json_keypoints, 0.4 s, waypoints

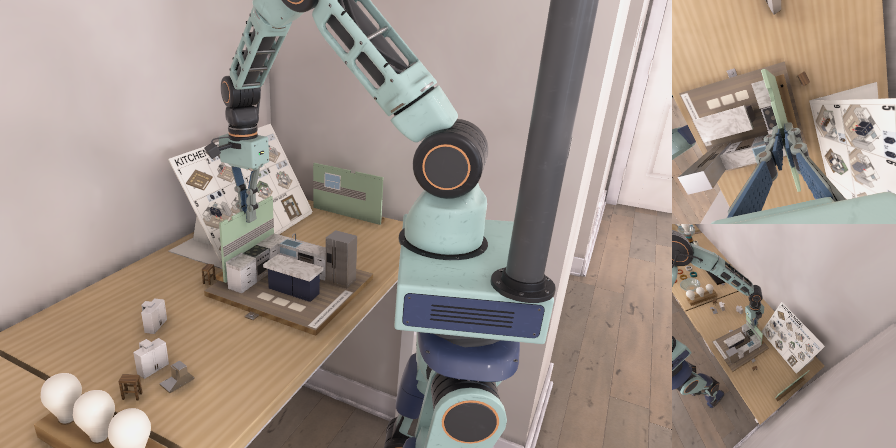R 460 -261 170, 0 0 -100, 93 -36 0, 5. Base. Camera 92 839 662, 13 -90 -41, -99 -15 1
{"arm": {"points": [460.3, -260.4, 290.2, 448.6, -256.0, 170.2, 472.1, -265.2, 170.2]}, "base": [0.0, 0.0, 0.000]}

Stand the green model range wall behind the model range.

{"arm": {"points": [460.7, -260.1, 279.1, 451.2, -256.5, 159.2, 469.9, -263.8, 159.1]}}
